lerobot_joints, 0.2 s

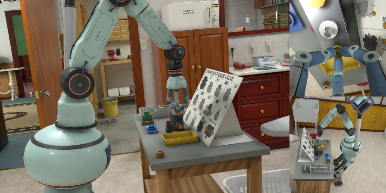R joints -16 18 117 -4 38 67, 396 116 123, 0 0 -100, 67 -74 0, 11, tips 0 -12 145, 13 7 145, -12 8 145. Torso joints 278. Base. Camera 100 -1171 449, 11 97 -19, 99 -13 -9
{"j1.pos": -16.1, "j2.pos": 18.2, "j3.pos": 116.7, "j4.pos": -3.6, "j5.pos": 37.9, "j6.pos": 66.9, "grip.pos": 8, "thumb_x.pos": 0.0, "thumb_y.pos": -12.3, "thumb_z.pos": 144.6, "index_x.pos": 12.5, "index_y.pos": 7.2, "index_z.pos": 145.3, "middle_x.pos": -11.7, "middle_y.pos": 8.1, "middle_z.pos": 145.3, "t1.pos": 278.3, "forward.pos": 0.0, "left.pos": 0.0, "turn_left.pos": 0.0}

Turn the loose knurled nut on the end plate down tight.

{"j1.pos": -15.9, "j2.pos": 18.4, "j3.pos": 116.7, "j4.pos": -2.7, "j5.pos": 37.8, "j6.pos": 93.4, "grip.pos": 0, "thumb_x.pos": 0.0, "thumb_y.pos": 5.1, "thumb_z.pos": 134.4, "index_x.pos": -12.3, "index_y.pos": -7.3, "index_z.pos": 127.0, "middle_x.pos": 12.4, "middle_y.pos": -7.3, "middle_z.pos": 127.1, "t1.pos": 278.2, "forward.pos": 0.1, "left.pos": 0.2, "turn_left.pos": 0.0}
